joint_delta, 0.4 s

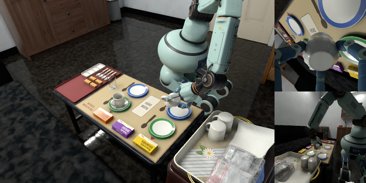R joints 53 47 99 -29 56 25, 108 -422 571, -69 -1 -72, 39 -84 -37, 61, tips 0 -37 146, 35 20 147, -34 20 147. Torso joints 23. Base. Camera 533 -1086 1240, -57 55 -62, 74 67 -8

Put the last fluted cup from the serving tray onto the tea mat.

R491584534383542331485t500516495i477487492m521488492 B500500500
